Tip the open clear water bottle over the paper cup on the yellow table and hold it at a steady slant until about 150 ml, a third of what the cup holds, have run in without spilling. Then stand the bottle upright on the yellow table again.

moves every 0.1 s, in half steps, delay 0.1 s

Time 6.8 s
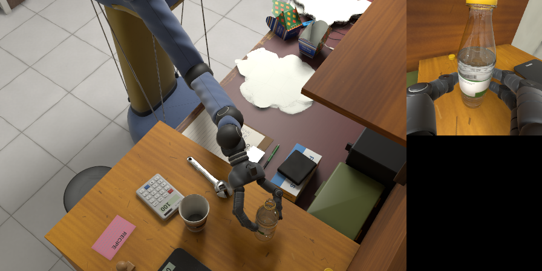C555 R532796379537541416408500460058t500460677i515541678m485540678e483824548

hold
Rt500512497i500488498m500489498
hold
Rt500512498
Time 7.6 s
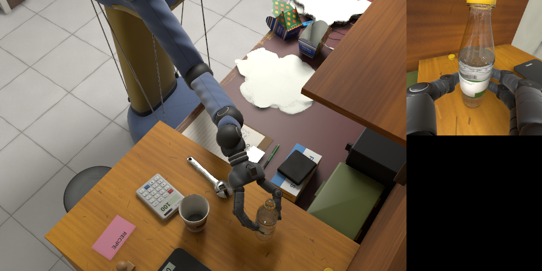C555 R532796379537541417408500460053t500463676i515538678m485537677e482825547

R494458502500502498500
R490446502500506494500
R486446502502514488500
R486452502505522480500
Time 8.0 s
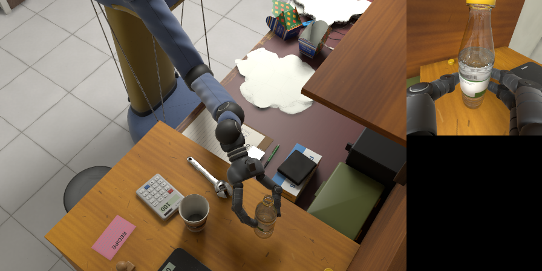C555 R530789378535540416407503463052t500463676i515538678m485537677e483823545

R486462502505526476500
R488474502505528476500
R488480502505528478500
R488484502507528478500
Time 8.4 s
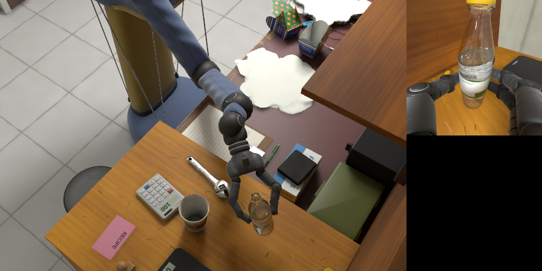C555 R527782378524538411404523484052t500463676i515538678m485537677e492818546

R488484502507528476500
R490488502505528476500
R490492502505528478500
R490494502505528478500
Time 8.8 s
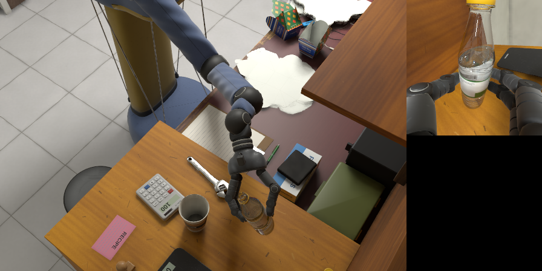C555 R524781377514539409407538502052t500463676i515538678m485537677e499813547

R492494502507526476500e530472495
R490494502507526476500e514482482
R488496502505528476500e503488476
R490498500505528476500e513482480
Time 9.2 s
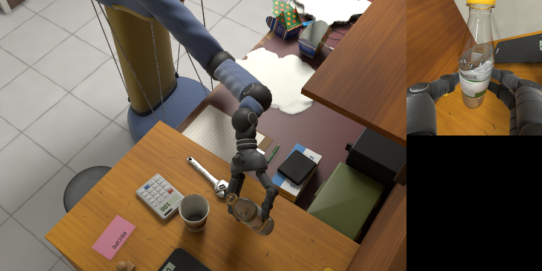C555 R522781377502541409420555523052t500463676i515538678m485537677e505808546

R490498500507526476500e526470485
R490500502507526478500
R488498502505526478500
R490498502505526478500
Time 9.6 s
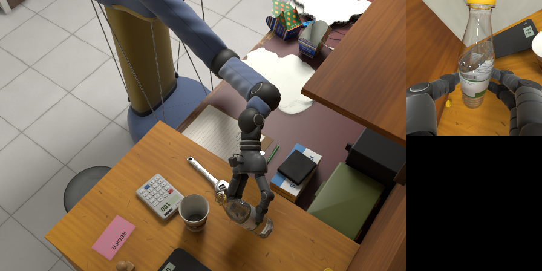C555 R519782376492546411437566540052t500463676i515538678m485537678e511802544

R492496502505522480500
R494496502504518484500
R496494502504512490500
R498494504502508494500
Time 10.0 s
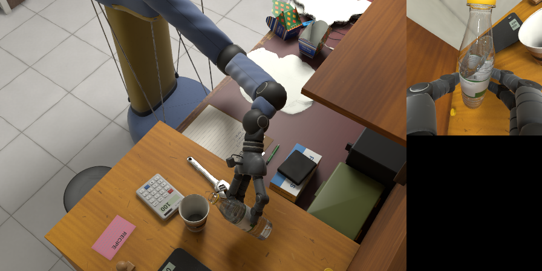C555 R518783376486549414450571549052t500463676i515538678m485538678e515797543

hold
hold
hold
hold
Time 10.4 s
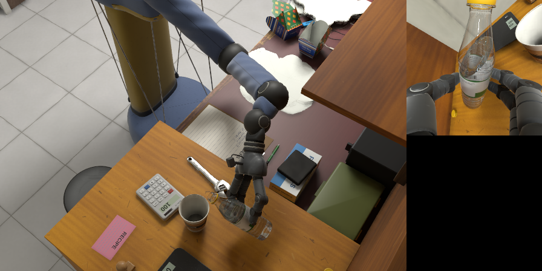C555 R517783376485550415453572551052t500463676i515538678m485538678e517795542

hold
R500494502
hold
hold
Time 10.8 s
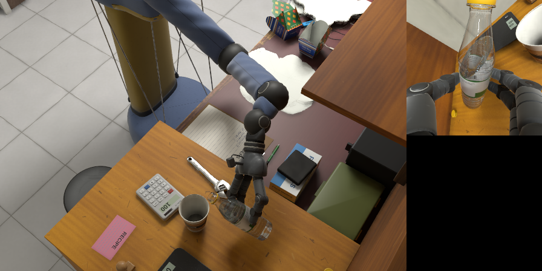C555 R517783376485550415453572551052t500463676i515538678m485538678e517795542

hold
R494496504494500484500e468528491
R490498506491500470500e456546499
R482500508489500464500e466542515
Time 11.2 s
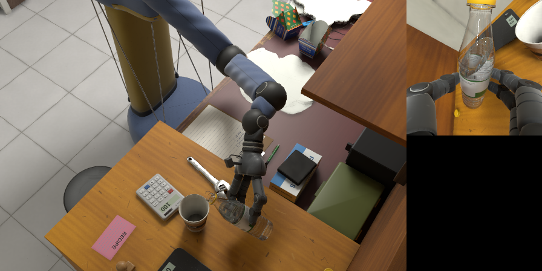C555 R516783376490549413461578549052t500463676i515538678m485538678e512800542

R486496510487500464500e463544519
R488494510487500464500t500512497i500489498m500489498e450552513
R490492508489498466500e458544515
R494490504489498470500e473530519
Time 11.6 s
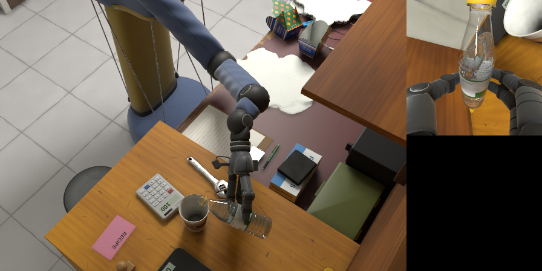C555 R514783377502543410483589542052t500463676i515538678m485538678e504809546

R498492504491500474500e472530513
R502492502491500478500e466530505
R504490502492500482500e468524501
R504488502494500486500e482514502
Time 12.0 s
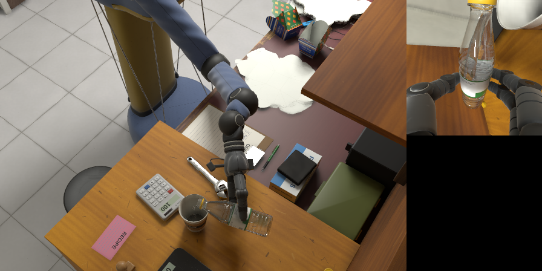C555 R515782376508537407499593537052t500463676i515538678m485538678e498814549

R504490502496498490500
R504492502496498492500
R502492502496500494500
hold
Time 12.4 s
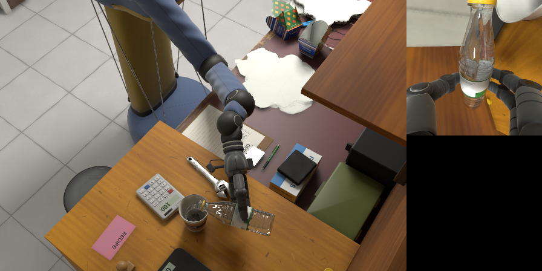C555 R515781376511534407505594534052t500463676i515538678m485538678e498815550

R500494504
hold
hold
hold
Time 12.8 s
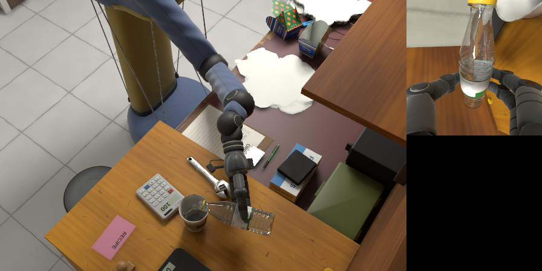C555 R516781376511533406505594534052t500463676i515538678m485538678e498815550

R500494504500500498500
hold
hold
hold
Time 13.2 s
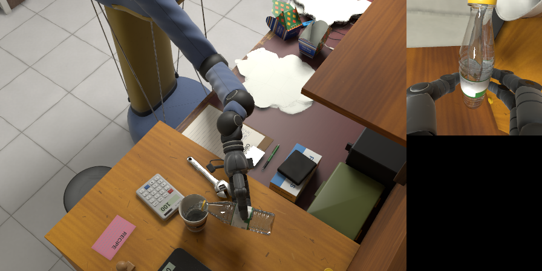C555 R516781376511533406506594534052t500463676i515538678m485538678e498815550

hold
hold
hold
hold
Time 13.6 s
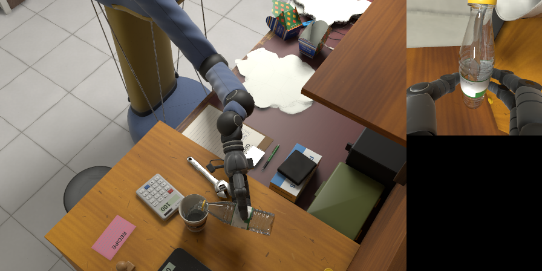C555 R516781376511533406506594534052t500463676i515538678m485538678e498815550

hold
hold
hold
hold
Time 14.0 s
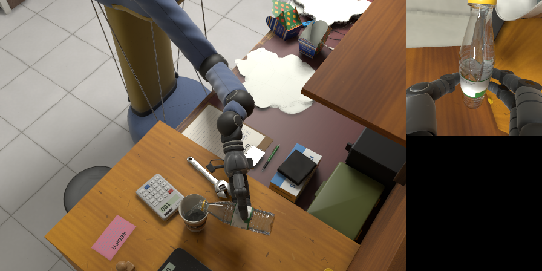C555 R516781376511533406506594534052t500463676i515538678m485538678e498815550

hold
hold
hold
hold
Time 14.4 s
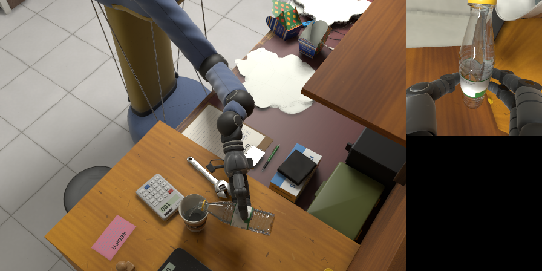C555 R516781376511533406506594534052t500463676i515538678m485538678e498815550

hold
hold
hold
hold
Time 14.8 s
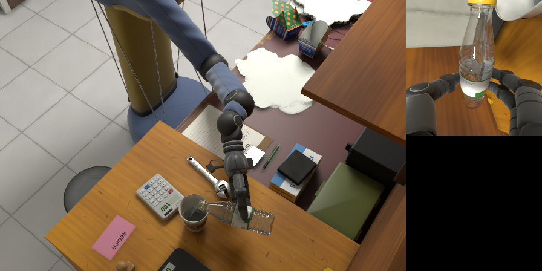C555 R516781376511533406506594534052t500463676i515538678m485538678e498815550

hold
hold
hold
hold
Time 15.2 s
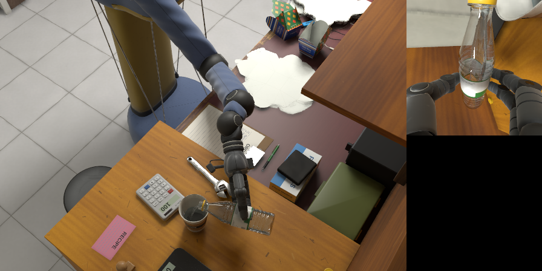C555 R516781376511533406506594534052t500463676i515538678m485538678e498815550

hold
hold
hold
hold
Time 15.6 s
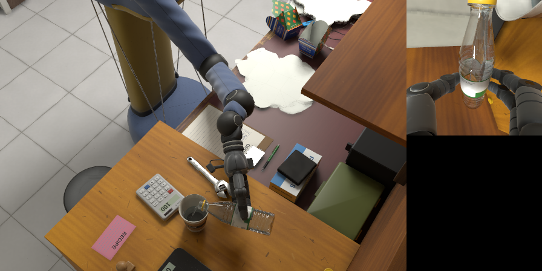C555 R516781376511533406506594534052t500463676i515538678m485538678e498815550

hold
hold
hold
hold
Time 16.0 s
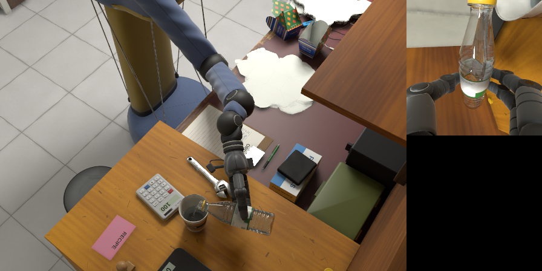C555 R516781376511533406506594534052t500463676i515538678m485538678e498815550

hold
R496496504502500506500
R494500504504500514500
R492502506505500522500
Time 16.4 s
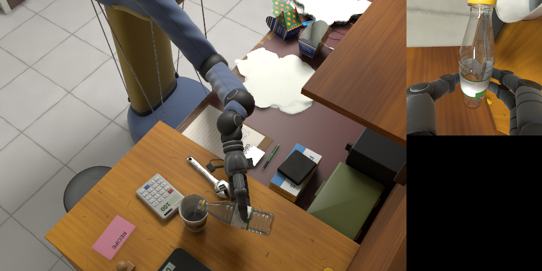C555 R515782376510535407502593536052t500463676i515538678m485538678e498815549

R492502506509500528500
R498500504511500534500
R506498502511500536500e503480456
R508500502507496534500
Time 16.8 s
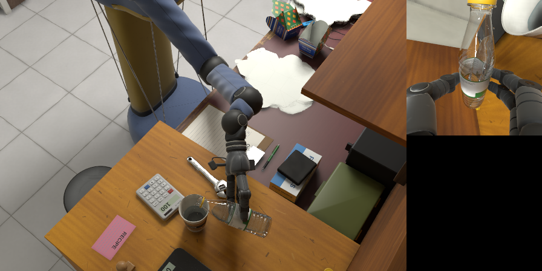C555 R514783377502542409482590541052t500463676i515538678m485538678e498813545

R508496502501488532500
R510492502499484532500
R510490504499484532500
R514490504499484532500
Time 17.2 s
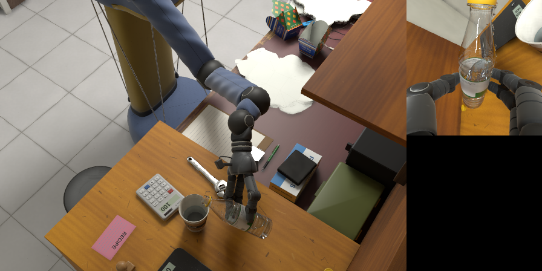C555 R517783377499543410454580539052t500463676i515538678m485538678e495813539

R514490504499486532500
R514490504499484532500
R514488506499484532500
R514488506499484532500e477506477
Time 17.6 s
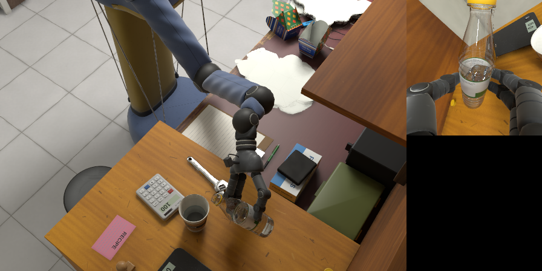C555 R520782377499543410432566532052t500463676i515538678m485538678e492814536

R514488504499484530500
R514490504499484530500
R516488504497484532500
R516492506497484532500
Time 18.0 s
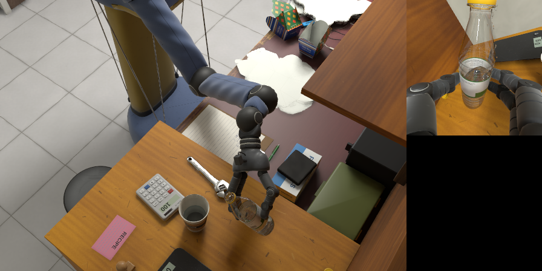C555 R523780377500542409415547522052t500463676i515538678m485538678e487815532

R516494506499484532500
R516500504499484532500
R518504504499484532500
R520514507499484532500
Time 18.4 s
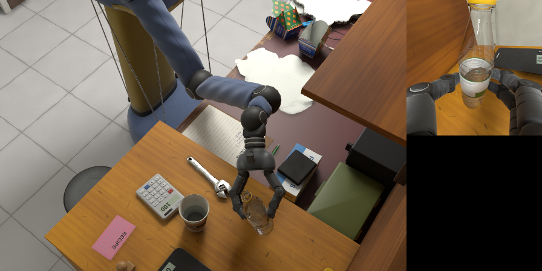C555 R527781378500541409404525511052t500463676i515538678m485537678e484816529

R520520507499484530500e470512487
R520534507497486528500
R520544505497488524500
R518544506500492516500
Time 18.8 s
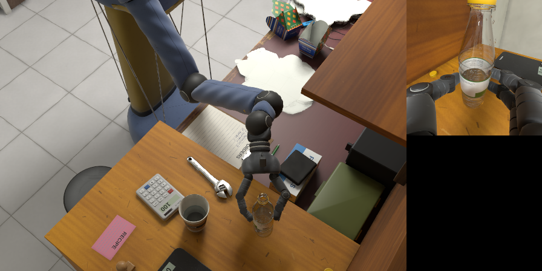C555 R531789378501541409400504501052t500463676i515538678m485537678e478819528

R510536506
R504522504
R500510504
R500504504
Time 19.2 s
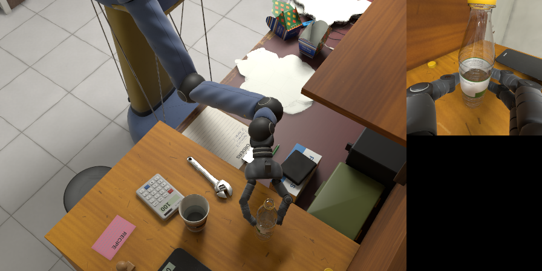C555 R533795378501541409400501500052t500463676i515538678m485537678e476821530

R500504504
hold
R498502502
hold
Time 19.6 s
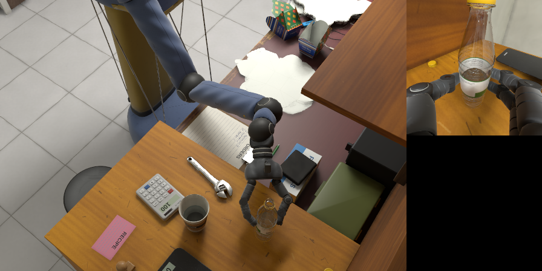C555 R533796379501541409400501499052t500463676i515537678m485537678e476821531

hold
hold
R498502502500500502500
Rt500504499i500498500m500498500
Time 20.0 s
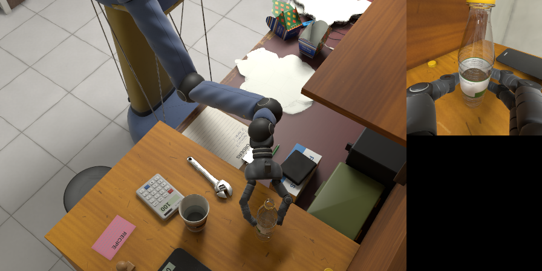C555 R533796378501540409400501499052t500463676i515537678m485537678e476821531

Rt500488501i500512501m500512501
Rt500477501i500522501m500522501
Rt500475500i500523500m500523500
Rt500484499i500515499m500515499
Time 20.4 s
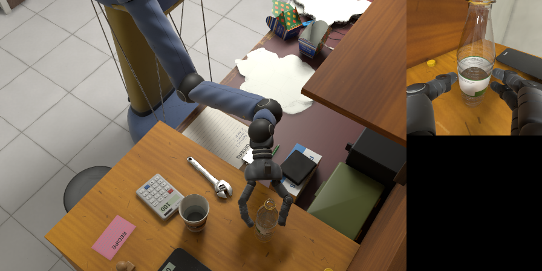C555 R533797378501541409400500499088t500444677i515555679m485554679e476822531

Rt500494499i500506499m500506499
Rt500499500
hold
hold
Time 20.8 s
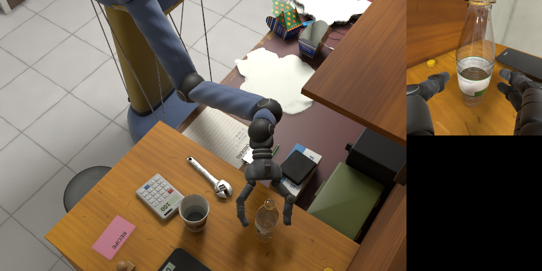C555 R533797378501541409400500499100t500438676i515561678m485560678e476822531

R500496504
hold
R500494506
R500492510
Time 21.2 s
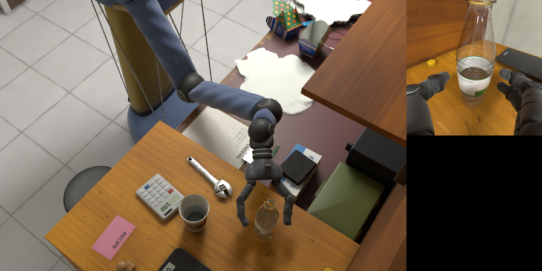C555 R533797379501541409400500499100t500438676i515561678m485560678e476822531

R500490518e496502500
R499482532
R499472546
R500462564
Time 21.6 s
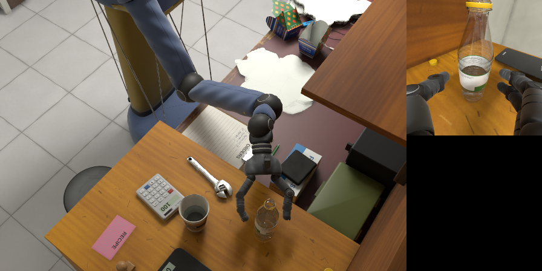C555 R532795383501541409400500499100t500438677i515561678m485560678e475822532

R500456576
R498452580e521500529
R498452578e527496529
R498456566e545490543
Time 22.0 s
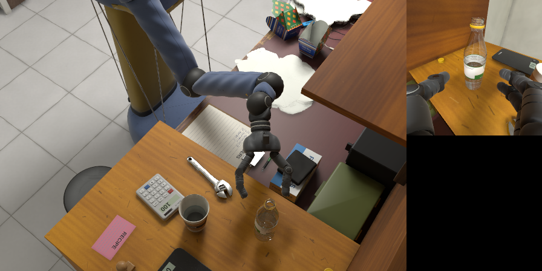C555 R532786399501540409400500499100t500438677i515561678m485560678e479823539

R501464552e556486556
R501472536e551486547
R499482524e535488533
Re520494517
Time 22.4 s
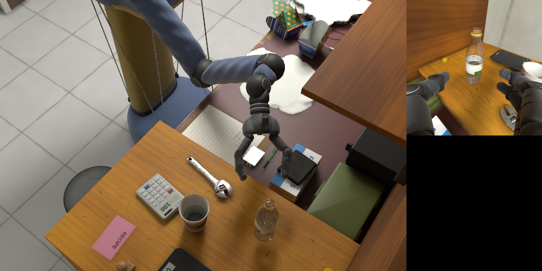C555 R532780409501541409400500499100t500438677i515561678m485560678e490821551

hold
R500496502
hold
hold
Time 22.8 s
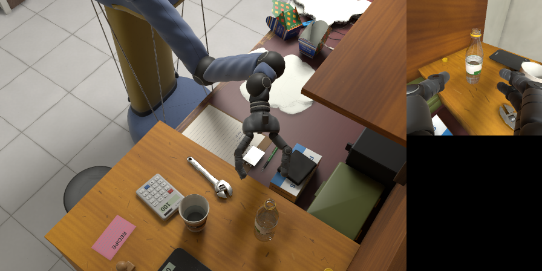C555 R532779409501541409400500499100t500438677i515561678m485560678e491821552

hold
hold
hold
hold
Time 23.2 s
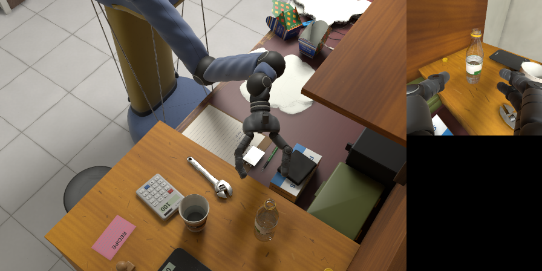C555 R532779409501541409400500499100t500438677i515561678m485560678e491821552

hold
hold
hold
hold
